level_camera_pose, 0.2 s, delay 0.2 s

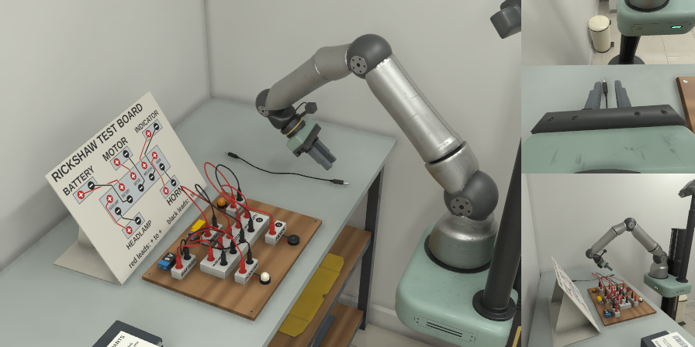R 166 975 1482, 70 66 -28, -37 0 -93, 24. Camera 1048, -1 56 83, 100 2 0
R542744620570566472463500407024

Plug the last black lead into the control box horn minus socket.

R544748623574559466458500409024
